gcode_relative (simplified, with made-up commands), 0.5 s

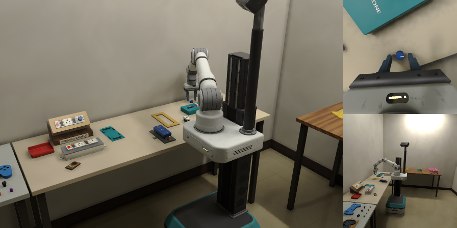R -272 -621 786, 0 0 -100, 94 -34 0, 46. Base. Camera 1077 1235 1697, -49 -77 -41, -84 54 -1

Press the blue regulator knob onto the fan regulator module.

G91 G1 X0.1 Y-0.7 Z-6.3 A0.1 B-0.1 C0.3 S13.5
